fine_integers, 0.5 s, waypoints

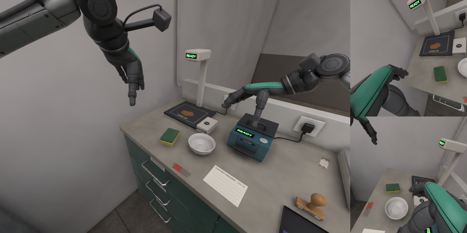R 517 -237 227, -11 43 -90, 87 48 13, 96, tips 15 -12 123, 21 106 124, 4 106 125, -13 107 122, -28 104 102. L 524 91 301, 0 0 -100, -100 0 0, 96, tips 15 12 123, 21 -106 124, 4 -106 125, -13 -107 122, -28 -104 102. Camera 160 -5 446, 84 -4 -53, -5 -100 1
51742,-23662,22735,-13762,-24218,-4733,9600,1494,-1202,12307,2111,10564,12424,395,10633,12532,-1255,10668,12163,-2816,10435,10223,52440,9108,30103,22225,-22202,-15,9600,1508,1200,12308,2108,-10566,12423,399,-10620,12530,-1252,-10690,12154,-2812,-10438,10221

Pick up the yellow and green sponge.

53138,-16726,22926,-10906,-26821,-3398,9600,1492,-1200,12307,2112,10562,12425,393,10631,12533,-1256,10666,12164,-2816,10434,10224,52427,9104,30106,22216,-22203,-15,9600,1508,1200,12308,2108,-10566,12423,399,-10620,12530,-1252,-10690,12154,-2812,-10438,10221
